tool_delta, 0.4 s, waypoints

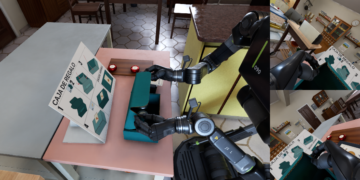R 32 512 580, -89 20 -42, -42 0 91, 0, tips 15 41 124, 23 56 126, 6 56 125, -10 43 56, -22 42 51. L 4 513 359, -76 20 62, 64 0 77, 0, tips 16 -39 124, 24 -54 125, 7 -55 124, -10 -42 57, -22 -42 51. Base. Camera 687, -1 71 70, 100 2 0

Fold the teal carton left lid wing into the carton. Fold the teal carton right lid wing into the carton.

R474476489494503501500t502515494i499492498m500492497r500500500l501500500 L474525490506504498499t501489496i498508497m499507497r500499499l500500500 B500500500
